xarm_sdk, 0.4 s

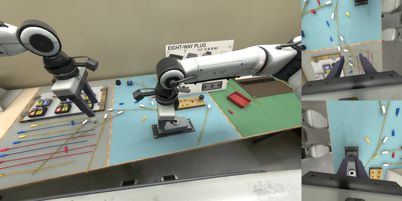R 352 -74 82, 0 0 -100, 100 -8 0, 25. L 420 210 146, 0 0 -100, -100 -7 0, 61. Base. Head -6 50. Camera 147 -8 487, 64 -6 -76, -10 -100 0
right.set_servo_cartesian([352.4, -74.4, 82.1, 180.0, 0.0, 85.3])
right.set_gripper_position(168)
left.set_servo_cartesian([420.3, 209.8, 146.5, -179.9, 0.1, -85.7])
left.set_gripper_position(403)
base.move(0.0, 0.0, 0.0)
head.move(-5.7, 49.8)

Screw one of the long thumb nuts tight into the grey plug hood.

right.set_servo_cartesian([352.5, -74.5, 81.1, 180.0, 0.0, 37.3])
right.set_gripper_position(2)
left.set_servo_cartesian([420.4, 209.8, 146.7, -179.9, 0.0, -85.7])
head.move(-5.6, 49.8)
